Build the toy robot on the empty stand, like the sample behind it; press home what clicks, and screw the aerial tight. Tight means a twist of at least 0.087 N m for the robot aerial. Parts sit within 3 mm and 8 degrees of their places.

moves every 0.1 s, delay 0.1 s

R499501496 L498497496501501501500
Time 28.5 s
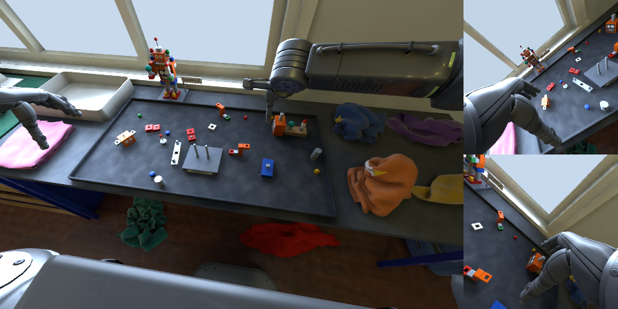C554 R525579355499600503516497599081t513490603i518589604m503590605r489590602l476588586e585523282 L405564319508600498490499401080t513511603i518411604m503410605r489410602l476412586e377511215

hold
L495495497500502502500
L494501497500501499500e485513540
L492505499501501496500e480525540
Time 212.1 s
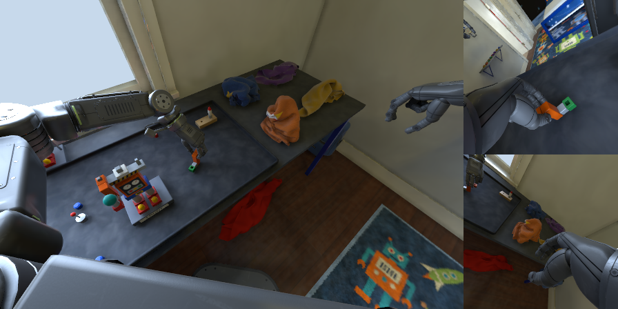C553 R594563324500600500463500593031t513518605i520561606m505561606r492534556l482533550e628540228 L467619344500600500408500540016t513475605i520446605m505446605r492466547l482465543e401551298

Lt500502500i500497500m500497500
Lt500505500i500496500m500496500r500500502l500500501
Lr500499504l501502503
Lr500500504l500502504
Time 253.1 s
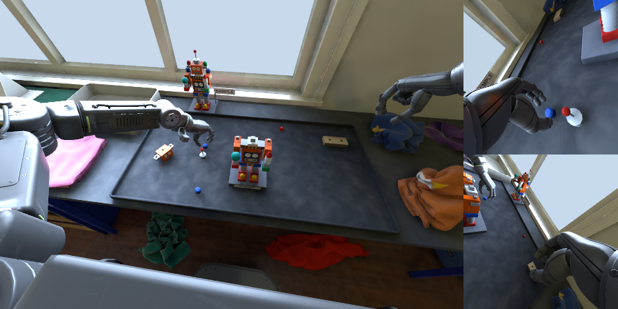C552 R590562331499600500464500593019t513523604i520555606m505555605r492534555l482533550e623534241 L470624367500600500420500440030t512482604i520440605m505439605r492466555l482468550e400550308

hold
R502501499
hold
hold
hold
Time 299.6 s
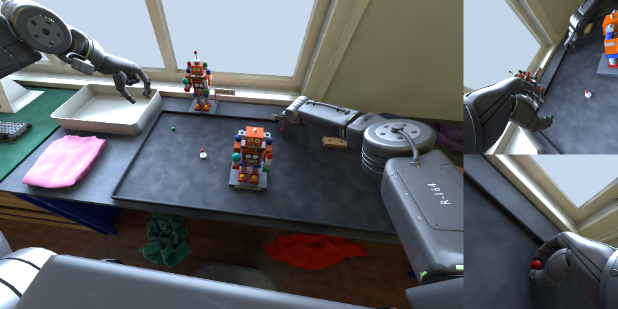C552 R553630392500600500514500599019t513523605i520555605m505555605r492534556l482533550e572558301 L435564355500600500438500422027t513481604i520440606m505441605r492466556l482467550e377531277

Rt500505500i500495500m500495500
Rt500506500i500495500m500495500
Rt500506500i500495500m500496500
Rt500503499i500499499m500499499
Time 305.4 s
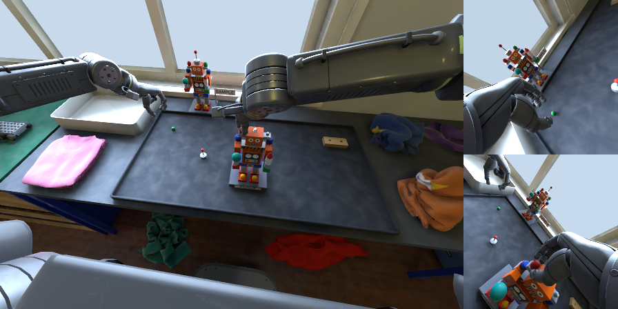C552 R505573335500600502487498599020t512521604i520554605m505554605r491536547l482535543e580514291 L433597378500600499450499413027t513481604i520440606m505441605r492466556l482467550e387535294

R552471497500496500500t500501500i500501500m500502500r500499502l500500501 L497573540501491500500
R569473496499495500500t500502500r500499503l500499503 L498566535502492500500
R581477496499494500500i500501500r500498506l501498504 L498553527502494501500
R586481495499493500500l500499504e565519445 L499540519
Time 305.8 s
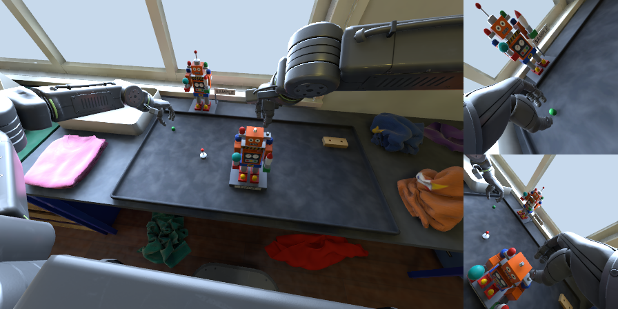C552 R523564334500600501483499599020t512522604i520555605m505555605r492535550l482534546e597514279 L432618390500600499458499409027t513481604i520440606m505441605r492466556l482467550e397545305

R588485495500493500500r500500503e559523442 L500525511501497501500
R589487495500493500500m501500500r500500502l500500502e552527441 L500515506501498500500
R590490495500493500500r500500502e544530442
R590493495499493499500l500500501e536531446
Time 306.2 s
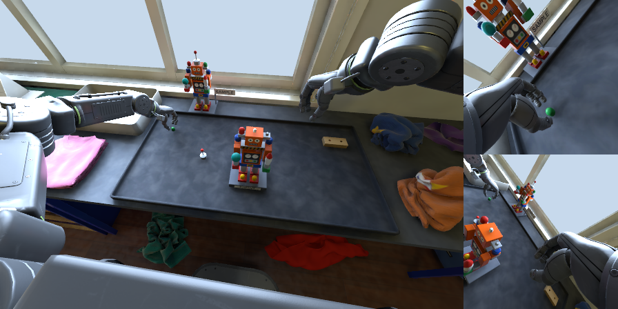C552 R549560333499600501475499597020t512523604i520555605m505555605r492534554l482533549e614522261 L432625393500600500460500408027t513481604i520440606m505441605r492466556l482467550e401550308

R590496496499493499500l500500501e529531450
R588499495499493499500r500500501e522528456
R582503496500493499500l501500501e516525463
R573507496500494499500e511520471
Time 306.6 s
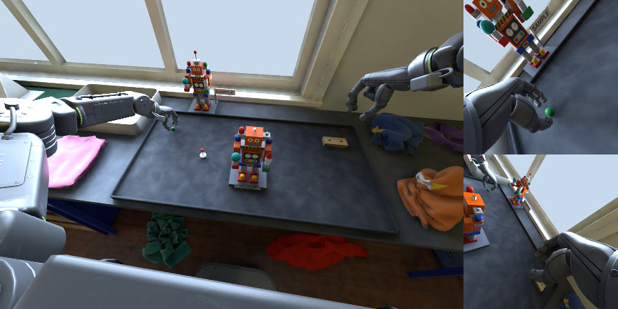C552 R576559332499600500468500595020t512523604i520555605m506555605r492534555l482533550e622531246 L432625393500600500460500408027t513481604i520440606m505441605r492466556l482467550e401550308

R555511497
R538512497500497499500
R522510498
R512507498
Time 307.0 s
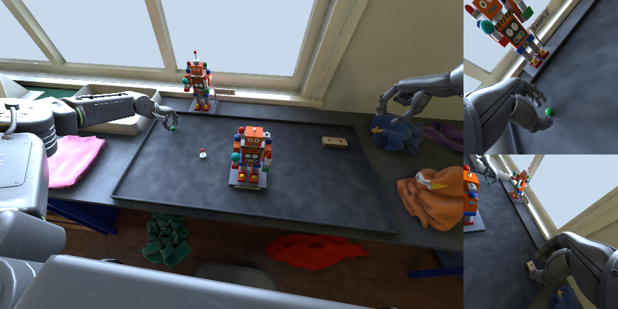C552 R591563331500600500464500593020t512523604i520555605m506555605r492534555l482533550e624535240 L432625393500600500460500408027t513481604i520440606m505441605r492466556l482467550e401550308

hold
hold
hold
hold
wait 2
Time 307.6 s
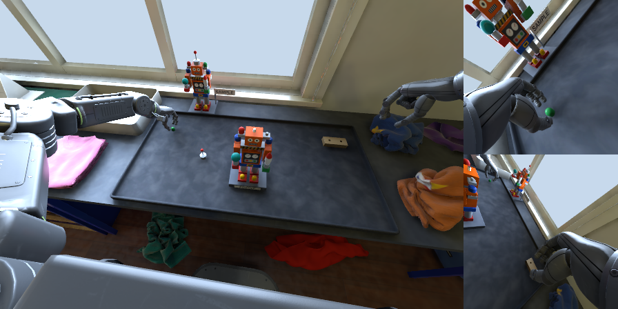C552 R593564331500600500464500593020t512523604i520555605m506555605r492534555l482533550e624536240 L432625393500600500460500408027t513481604i520440606m505441605r492466556l482467550e401550308

R499499500 L499499499
hold
hold
R499499499
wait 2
L499504498
L500508498
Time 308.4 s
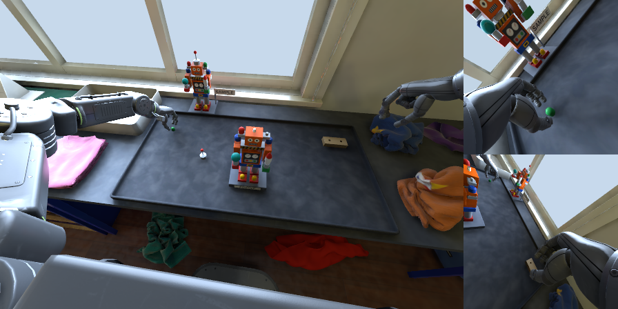C552 R592564331500600500464500593020t512523604i520555605m506555605r492534555l482533550e624536240 L432625393500600500460500408027t513481604i520440606m505441605r492466556l482467550e401551308

L500512498
L500514499t500497500i500504500m500503500
Lt500495500i500506500m500505500
L500506499i500507500m500505500
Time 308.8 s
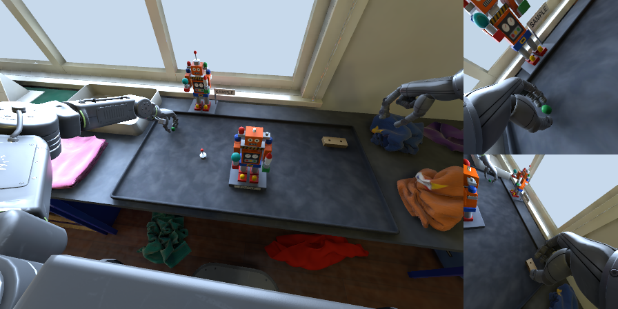C552 R592564331500600500464500593020t512523604i520555605m506555605r492534555l482533550e624536240 L432629393500600500460500408023t513479604i520443606m505443605r492466556l482467550e401553308

Lt500496500i500507500m500505500
Lt500497500i499507499m500505500
Lt500497500i499508499m500505500
Lt500496500m500505500
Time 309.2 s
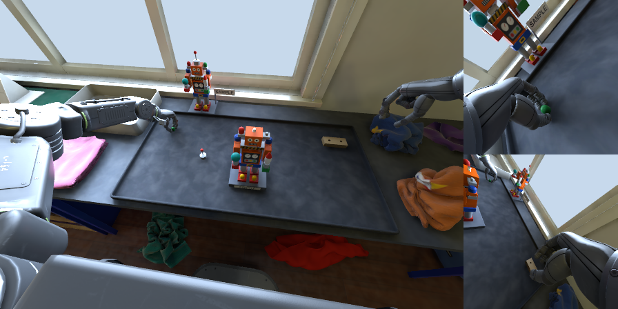C552 R592564331500600500464500593020t512523604i520555605m506555605r492534555l482533550e624536240 L432629394500600501460501408013t513475604i520449606m505449605r492466556l482467550e401553308

Lt500498500i500503500m500504500
Lt500496499i499503499m500501499r500500499l500500499
Lt501491497i499505498m500503498r500500497l500500498
L500501498t501487495i499507497m500504497l501500498
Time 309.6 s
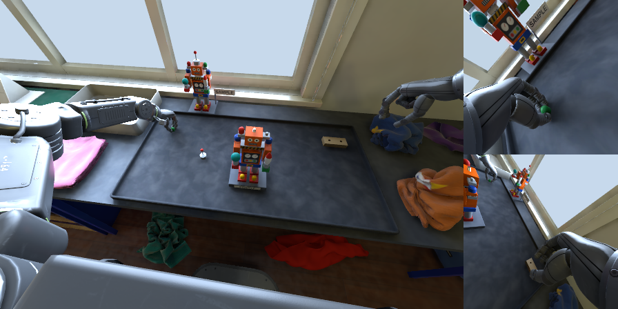C552 R592564331500600500464500593020t512523604i520555605m506555605r492534555l482533550e624536240 L432629394500600500460501408010t513473604i520450606m505452605r492466555l482467550e401553308

L501494497t501488496i499508497l501500498
L504483495t501488496i498509497m500505498r500500498l501500498e498485501
L516467488i498509497r500500498e492473497
L530453479r500500498l500500498e488466492
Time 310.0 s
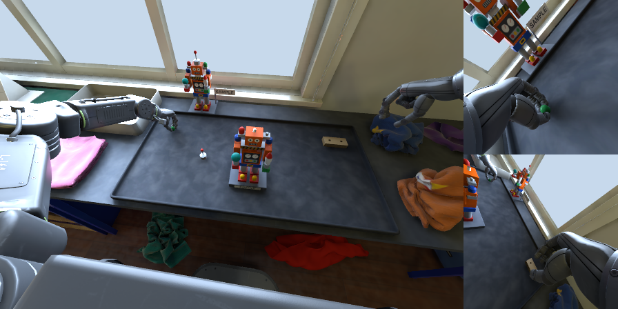C552 R592564331500600500464500593020t512523604i520555605m506555605r492534555l482533550e624536240 L433626392500600500460500408008t513472604i520450606m506452605r492466552l483467547e401550307

L543445469r500500498l500500498e484467487
L553441463
L558440460r500500498l500500498
L562440458
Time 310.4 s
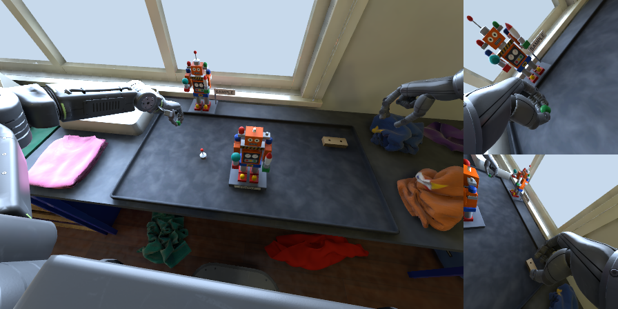C552 R592564331500600500464500593020t512523604i520555605m506555605r492534555l482533550e624536240 L447609383500600500461500408008t512472604i520451605m506452605r492467550l482467545e396539304

L564442456
L565443455m499505498r500499498l500499499e512470503
L566446454e518469506
L567448454e524468509
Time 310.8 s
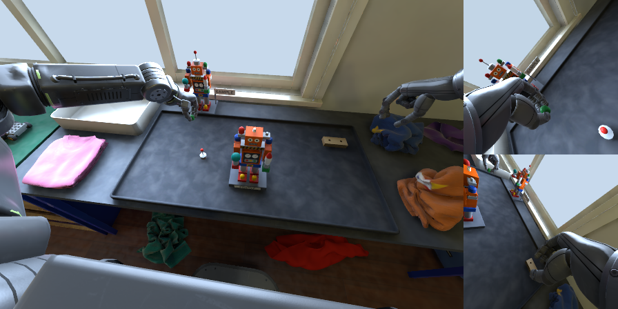C552 R592564331500600500464500593020t512523604i520555605m506555605r492534555l482533550e624536240 L467592369500600501461501408008t513472604i520451605m505452605r492466548l482466544e398530304

L568450453499500500500e531467511
L569452452e537466512
L569454451r499499499l500499499e543465512
L570457451e548466511
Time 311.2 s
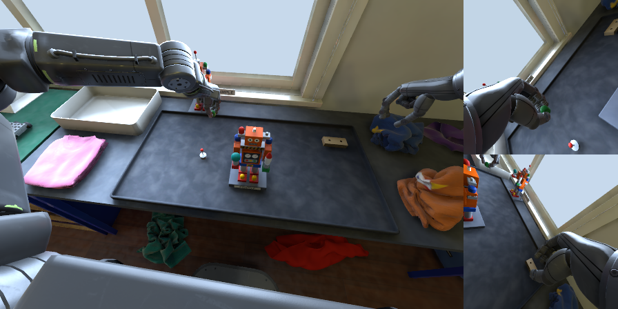C552 R592564331500600500464500593020t512523604i520555605m506555605r492534555l482533550e624536240 L490575353500600501461500408008t513472604i520451605m505452605r492465547l482465543e408520307

L571462450e556463508
L571469450e561464505
L565483454e560471504
L555497460e554483505
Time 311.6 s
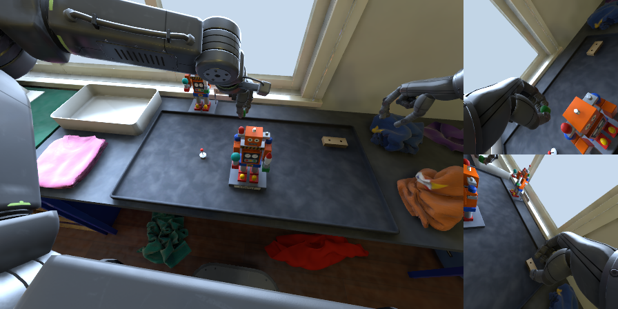C552 R592564331500600500464500593020t512523604i520555605m506555605r492534555l482533550e624536240 L509567340499600501461500408008t513472604i520451605m505452605r491465547l482465543e425508309

L539510471e540494506
L523516482
L511516491
L504511495
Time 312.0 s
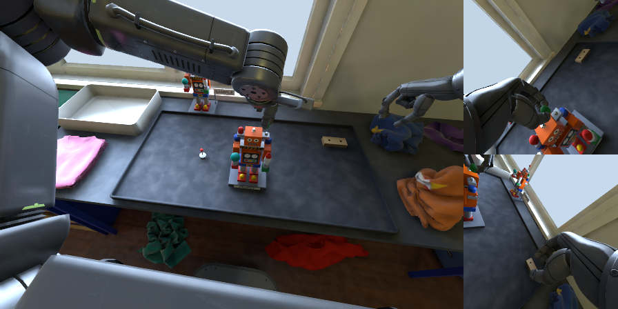C552 R592564331500600500464500593020t512523604i520555605m506555605r492534555l482533550e623536240 L519570333499600500461500408008t513472604i520451605m505452605r491465547l482465543e436507310

L501506497
hold
hold
hold
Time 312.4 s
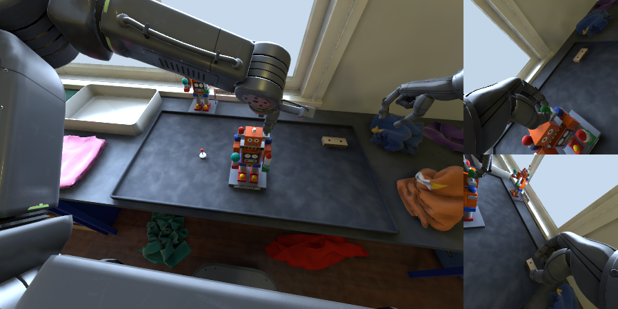C552 R592564331500600500464500593020t512523604i520555605m506555605r492534555l482533550e624536240 L520572332500600500461500408008t513472604i520451605m505452605r491465547l482465543e437508311

hold
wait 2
L498500500
hold
hold
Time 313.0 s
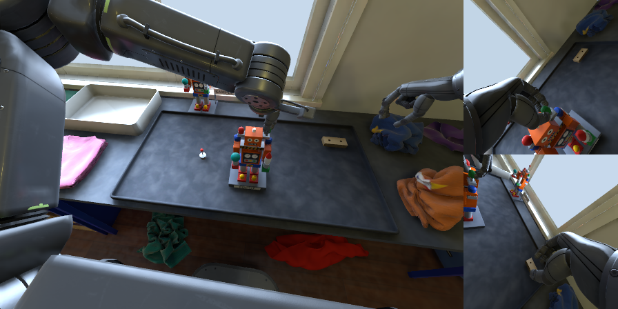C552 R592564331500600500464500593020t512523604i520555605m506555605r492534555l482533550e624536240 L520572333500600500461500408008t513472604i520451605m505452605r491465547l482465543e436508311

hold
hold
L499500500499500500500
L499501500499500501500
L499503500498500502500
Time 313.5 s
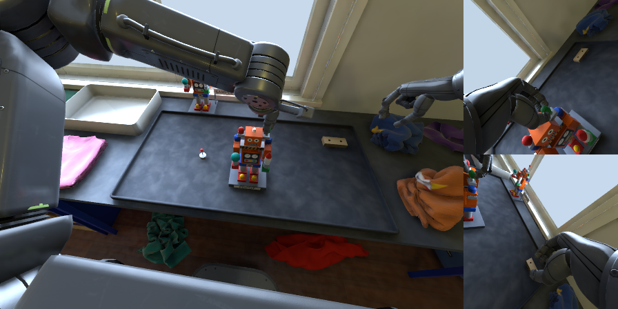C552 R592564331500600500464500593020t512523604i520555605m506555605r492534555l482533550e624536240 L520572333499600500461499408008t513472604i520451605m505452605r491465547l482465543e436508311

L499503500
L499504500
L499504500
L499504499
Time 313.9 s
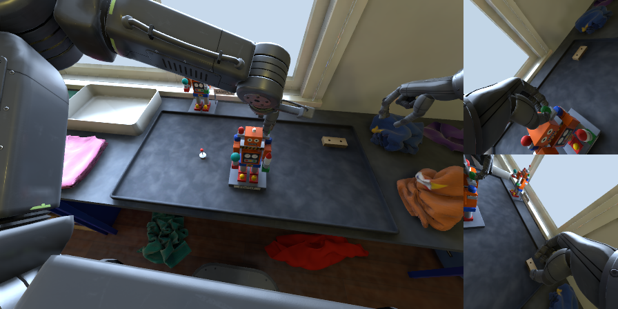C552 R592564331500600500464500593020t512523604i520555605m506555605r492534555l482533550e624536240 L520574333498600498461498408008t513472604i520451605m505452605r491465547l482465543e437509312

L499504499
L499504499
L499504500
L498504500
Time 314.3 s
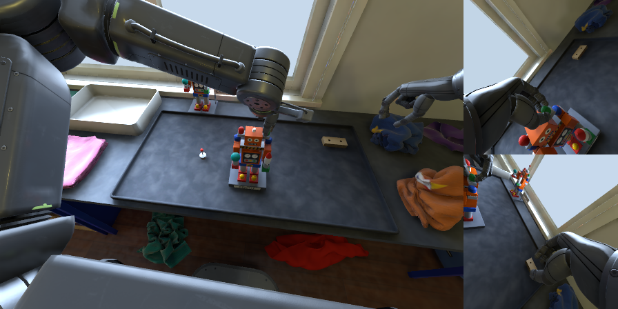C552 R592564331500600500464500593020t512523604i520555605m506555605r492534555l482533550e624536240 L520575333498600498461497408008t513472604i520451605m505452605r491465547l482465543e437510312

hold
hold
L499499499
hold
hold
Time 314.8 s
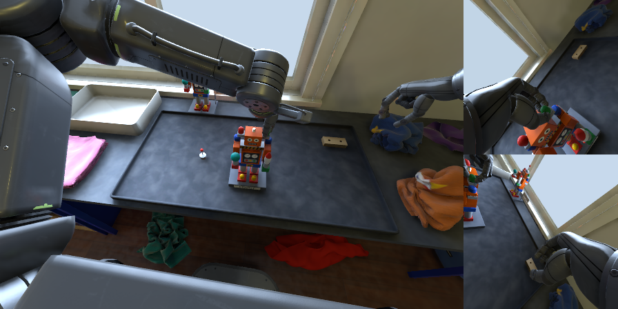C552 R592564331500600500464500593020t512523604i520555605m506555605r492534555l482533550e624536240 L520575333498600498461498408008t513473604i520451605m505452605r491465547l482465543e437510312

hold
hold
hold
R494494499500498500500 Lt501494499i499504499m500502499
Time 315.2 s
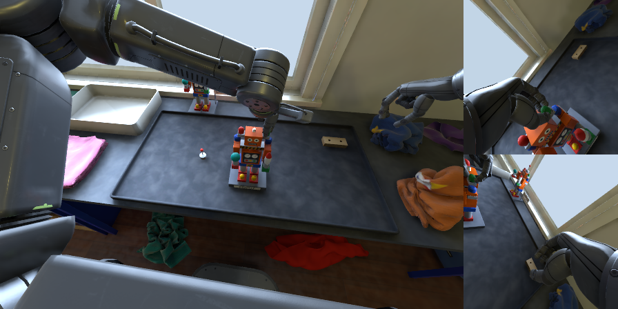C552 R592564331500600500464500593020t512523604i520555605m506555605r492534555l482533550e624536240 L520575333498600498461498408008t513473604i520451605m505452605r491465547l482465543e437510312

R486490499500494500500 L498500500t500501500i500501500m500501500
R469486499501486500500 Li500499500m500499500
R450486498502478501500 Lt500501500i500498500m500498500
R431490498502470501500 Lt500501500i500497500m500497500
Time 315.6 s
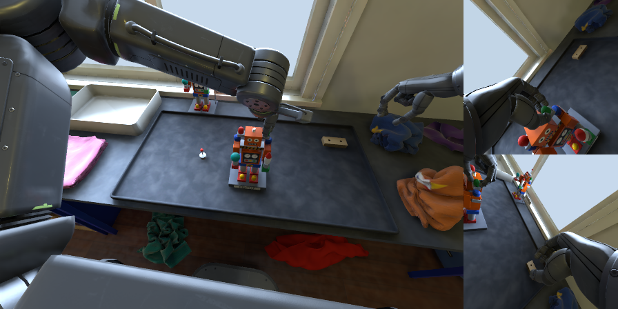C552 R587561331500600501457500590020t512523604i520555605m506555605r492534555l482533550e623534243 L520575333498600498461498408011t513475604i520450606m505452605r491465547l482465543e437510312

R418493497502464502500e488485535 L499499499t500502500i500497500m500496500
R410498497502460502500e484484542 L499493500500501500500t500504499i500497499m500495500
R407502497502459503500 L498486501501504499500t500503499i500499499m500497500
R406507496502458504500 L496481507502515499500t500502500i500499500
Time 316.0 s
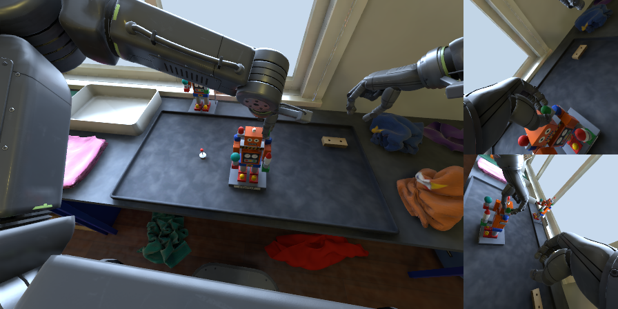C552 R563559331498600502427497568020t512523604i520555605m506555605r492534555l482533550e619529255 L520574333498600498461497408017t513477604i520447605m505447605r491465547l482465543e437509312

R408510496502459504500 L493479513502529498500t500499500i500497500m500498500r500502502l500501501
R415513496501462504500e467501557 L486482516503543497500t500499501r500501505l500502505
R426516497501467504500e467503551 L479485515503554496500l500501503
R444517498500475503500 L470489508504559494500r500500503l501501502
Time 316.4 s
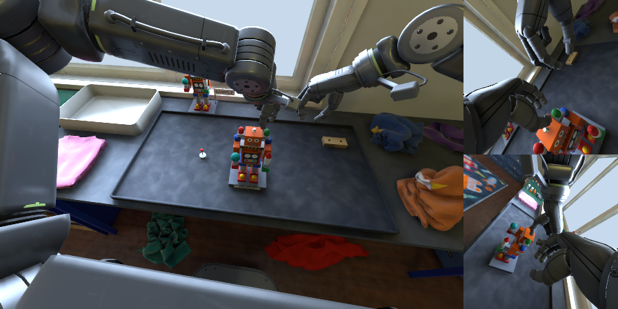C552 R536562330494600502406494532020t512523604i520555605m506555605r492534555l482533550e610528272 L518569337499600500435499424020t513477604i520444605m505445605r491466550l481467545e425514312

R461516498501483502500 L464493501504561494500r500499503l501501502
R477512498501490501500 L460497493503558493500r500499503l501501503
R487509498500495501500 L460500487502552494500
L466502486501541495500r500500502
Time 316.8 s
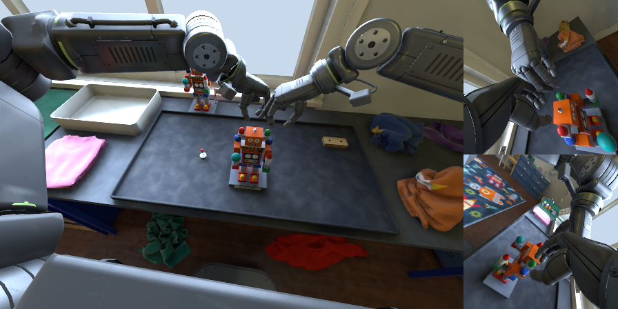C552 R524567330492600501401492514020t512523604i520555605m506555605r492534555l482533550e605530278 L508567337505600502403505477020t513477604i520444605m505445605r491466554l482468548e410527310

R498502499500499501500 L474504486500530496500l500500501e481524495
L483504489500519498500
L490504493499511499500
L495502496
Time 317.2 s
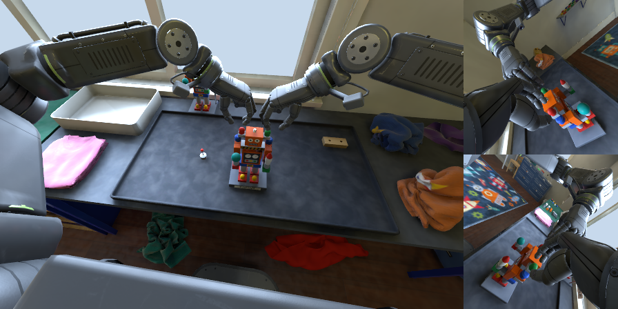C552 R523568330491600501401491512020t512523604i520555605m506555605r492534555l482533550e605531279 L500568334509600500401509509020t513477604i520444605m505445605r491466555l482468550e405534309

hold
hold
hold
hold
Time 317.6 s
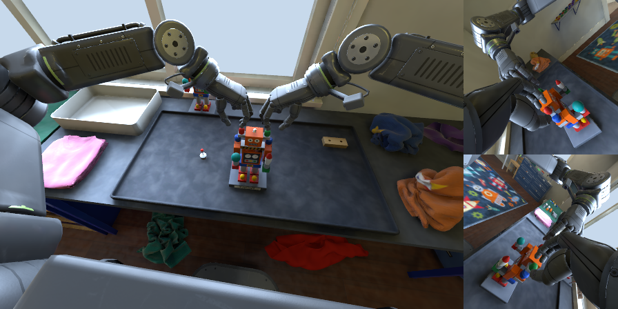C552 R523568330491600501401491512020t512523604i520555605m506555605r492534555l482533550e605531279 L499568333509600499401509512020t513477604i520444605m505445605r491466555l482468550e404534309

hold
hold
L501499498
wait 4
Lt503498500i500497501m501499501
Lt522489498i501483501m501490503r500501506l500500501
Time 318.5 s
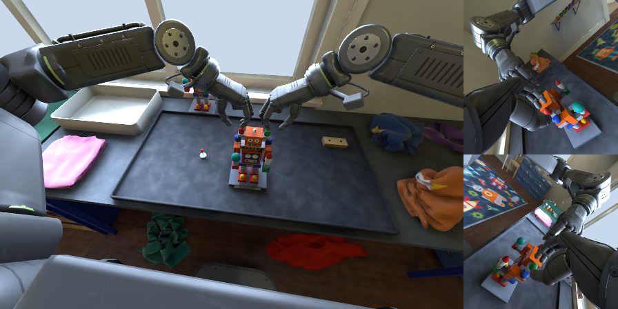C552 R523568330491600501401491512020t512523604i520555605m506555605r492534555l482533550e605531279 L499568333509600499401509512020t513477604i520444605m505445605r491466555l482468550e405534309

Lt539473488i502456492m500462502r499495527l500500512
Lt539458474i502448483m499446494r495461545l493481534
Lt520451464i501455477m498441479r494423529l485444531
Lt497458466i500479486r494422503l484432510
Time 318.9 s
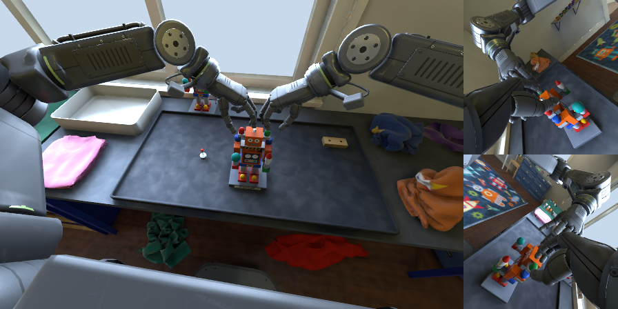C552 R523568330491600501401491512019t512523604i520555605m506554605r492534555l482533550e605531279 L499569333509600499401509512033t556447589i522397596m505405607r489449594l481462574e404534309

Rm500503501 Lt489474480i500490492m499472480r499450485l487448490
Ri501504501m500506502 Lt492489491i500501500m500484487l495479487
Ri501505501m500509503 Lt499503504i498530511m500506502r501504503l498496496
Ri501506501m500511503 L503496499501501499500t498515514i496567498m501553502r503545514l502519511
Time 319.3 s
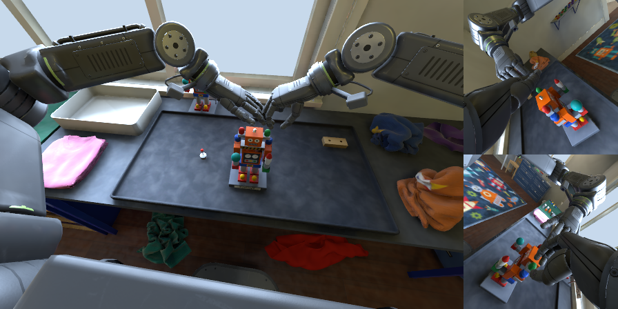C552 R524567330490599502401490513016t512523604i520553605m505549603r492534555l482533550e605531278 L499569333508600499401508511011t549414562i522390591m503389601r486383587l464400575e405534309

Ri500502500m500511503 Lt490524520i496571466m501575471r505580493l512555507
Ri500499500m500508501 Lt481526517i497545454m501562449r505574460l517567479
Rm500499500 Lt484518510i499513465r503542452l513548461
Rm500496499 Lt489509504l507517466
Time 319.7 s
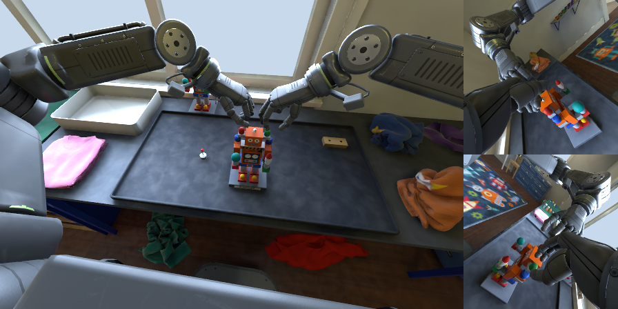C552 R523568330491600501401491512023t512523604i520556606m505561606r492534555l482533550e605531279 L499568333509600499401509512000t536438583i517465560m504466567r491467572l477464572e405534309

Rm500495499 Lt496504501i500500496m500499493r501500490
Lr500500495l501500495
Rt504502500i500504500m500499500 Lt499502500r500499496l500499497
Rt523511498i501521500m500510503r500499506l500500501
